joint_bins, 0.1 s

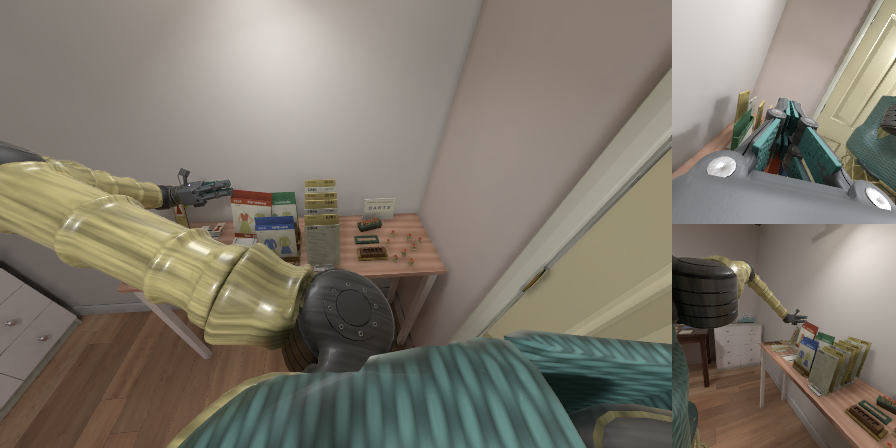R joints 110 8 -47 82 -32 -101 120, 494 -715 299, -98 -18 12, -16 98 14, 0. Torso joints 637. Head -85 41. Camera 58 -85 714, 7 -75 -66, -100 -9 0

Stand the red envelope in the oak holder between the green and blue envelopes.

128 128 126 136 126 133 132 0 128 128 128
